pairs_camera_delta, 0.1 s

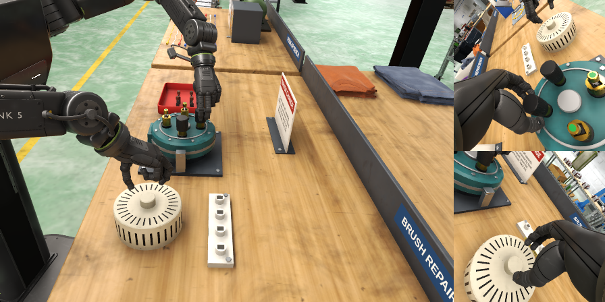R -161 61 666, -7 82 56, 91 -18 38, 46, tips 12 10 104, 20 68 105, 6 69 105, -9 33 56, -18 32 50. L -68 -106 899, -8 81 58, -28 -58 77, 36, tips 13 -15 104, 20 -65 105, 5 -64 105, -8 -35 50, -18 -33 46. Base. Camera 1435, 7 -82 -56

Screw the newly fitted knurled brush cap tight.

R: position x=+0 y=+0 z=+0 thumb thumb_x=+0 thumb_y=+0 thumb_z=+0 index index_x=+0 index_y=+0 index_z=+0 middle middle_x=+0 middle_y=+0 middle_z=+0 ring ring_x=+0 ring_y=+0 ring_z=+0 little little_x=+0 little_y=+0 little_z=+0 | L: position x=-1 y=+0 z=-4 rotation rx=+0.8 ry=-20.2 rz=-14.2 grip=-1 thumb thumb_x=+0 thumb_y=+1 thumb_z=+0 index index_x=+0 index_y=+2 index_z=+0 middle middle_x=+0 middle_y=+1 middle_z=+0 ring ring_x=+0 ring_y=+1 ring_z=+4 little little_x=+0 little_y=+0 little_z=+0 | base forward=+0 left=+0 turn_left=+0.0
